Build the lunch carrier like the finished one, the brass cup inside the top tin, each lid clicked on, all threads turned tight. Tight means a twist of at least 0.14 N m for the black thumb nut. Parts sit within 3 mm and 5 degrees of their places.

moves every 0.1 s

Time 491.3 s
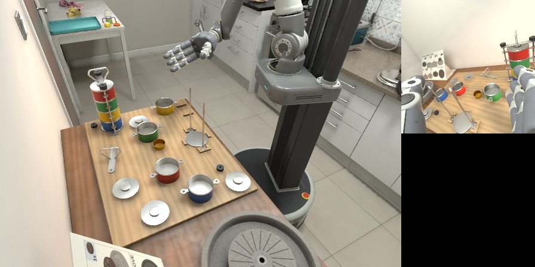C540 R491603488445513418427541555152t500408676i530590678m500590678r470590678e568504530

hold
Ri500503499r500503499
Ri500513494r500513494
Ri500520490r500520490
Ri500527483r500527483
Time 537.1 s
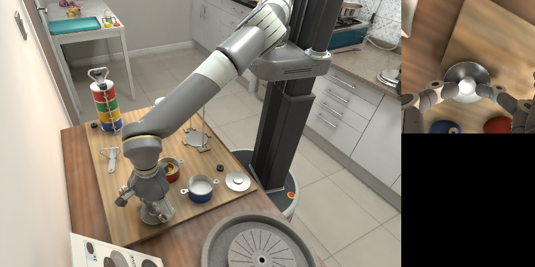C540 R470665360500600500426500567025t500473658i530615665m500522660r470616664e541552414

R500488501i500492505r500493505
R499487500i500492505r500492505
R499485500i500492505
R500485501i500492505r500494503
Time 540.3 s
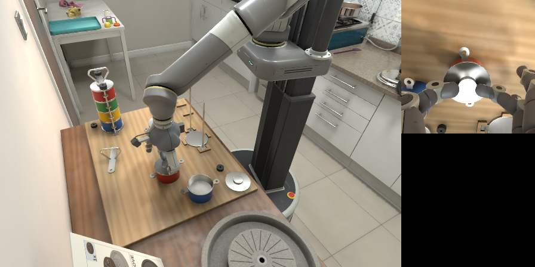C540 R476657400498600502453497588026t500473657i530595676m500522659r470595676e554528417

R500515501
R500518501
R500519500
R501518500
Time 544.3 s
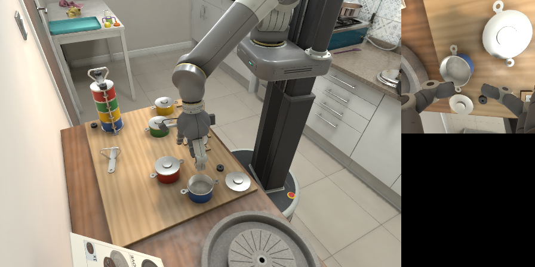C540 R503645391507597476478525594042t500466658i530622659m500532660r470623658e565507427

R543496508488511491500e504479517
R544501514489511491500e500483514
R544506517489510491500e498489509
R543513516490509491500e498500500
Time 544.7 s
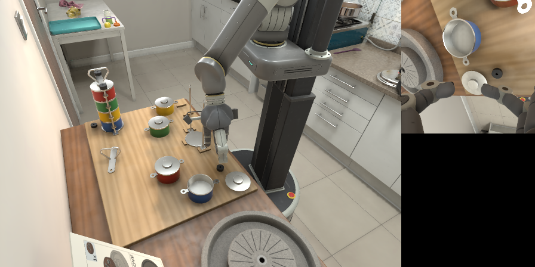C540 R523646396513590458498543590042t500466658i530622659m500532660r470623658e566500433

R539518512494508492500
R526518501504505497500
R512515490513501502500
R505512486517500505500
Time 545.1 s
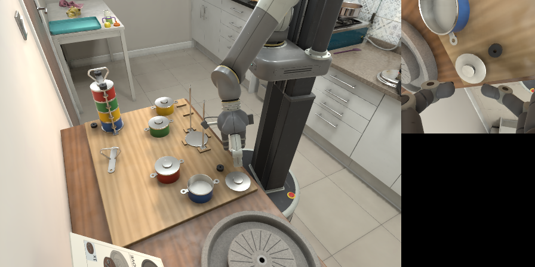C540 R535653397514591460507539592042t500466658i530622659m500532660r470623658e571503430

R503512487517500506500
R503512488517500506500
R503513489517500506500
R502515490517500506500
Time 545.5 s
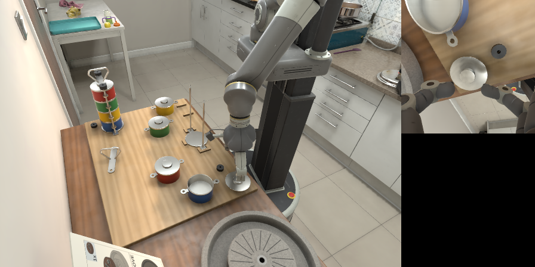C540 R536659392506599485504514599042t500466658i530622659m500532660r470623658e583509426

R502517493515500506500
R501511496509500504500
hold
hold
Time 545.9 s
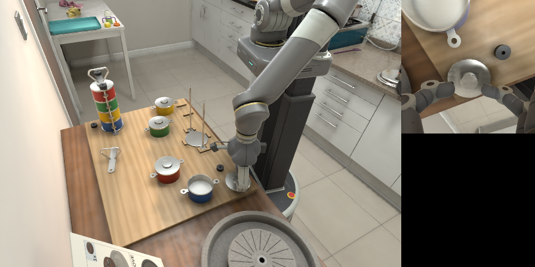C540 R537663390500600500504500600042t500466658i530622659m500532660r470623658e592519422

R500500501500500500500
hold
hold
R499503502
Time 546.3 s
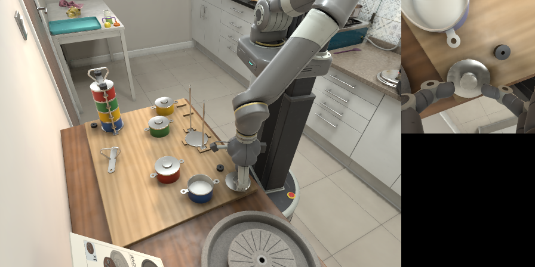C540 R537664391500600500504500600042t500466658i530622659m500532660r470623658e592519422

R499507503
R500508502
R500507500
hold
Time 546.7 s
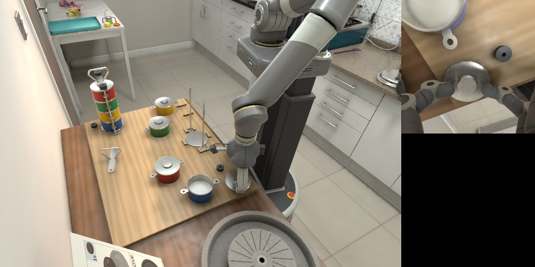C540 R537667391500600500503500600042t500466658i530622659m500532660r470623658e591521420

hold
Rt500505500i500502498m500495500
Rt500506500
Rm500495500
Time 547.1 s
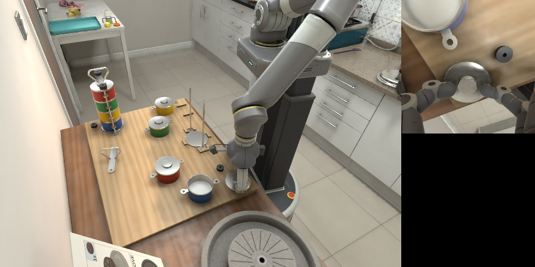C540 R537667391500600500503500600036t500469658i530622660m500528660r470623658e591521420

Rt500504500m500495500
Rm500495500
Rt500503500m500495500
Rt500503500m500495500
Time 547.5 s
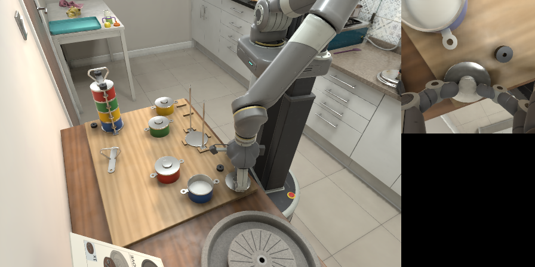C540 R537667391500600500504500600027t500473658i530622660m500523660r470623658e591521420

Rt500503500m500495500
Rt500499499m500498499r500501499
Rt500501498i500501499m500496497r500499500
Rt500503498i500496503m500494497r500495504
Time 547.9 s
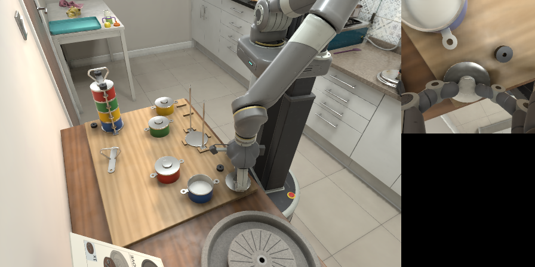C540 R537667391500600500504500600025t500473658i530621661m500521660r470620661e591521420

R500498500i500493506r500492506
R500495501t500504499i500492506m500494498r500493505
R500492501t500505498i500494504r500495503
R500490500m500493497r500499501
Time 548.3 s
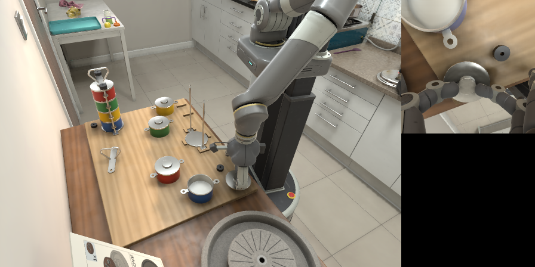C540 R537665391500600500504500600025t500473658i530610669m500521661r470606672e592520421

R500488500i500494503
R500486500i500494504r500503498
R500485500i500493504r500501499
R500486500i500493504
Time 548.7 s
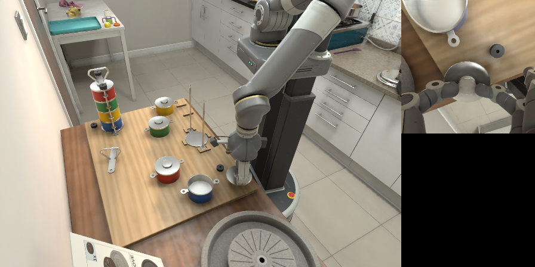C540 R537658391500600500503500600025t500473658i530603673m500521661r470606672e593516424

R500491500i500496502
Ri500497501
hold
Ri500497501
R498498500i500496502
